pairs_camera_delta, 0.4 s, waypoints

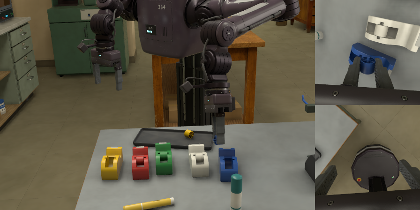R -174 -76 1366, 4 93 36, -71 -22 67, 110. L 165 93 1038, 4 100 -1, -10 1 99, 24. Camera 554, -4 -93 -35

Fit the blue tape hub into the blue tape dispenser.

R: position x=+0 y=+0 z=+0 rotation rx=-0.1 ry=+0.0 rz=+0.0 | L: position x=+19 y=+20 z=-26 rotation rx=-4.1 ry=+12.0 rz=+1.9 grip=-10
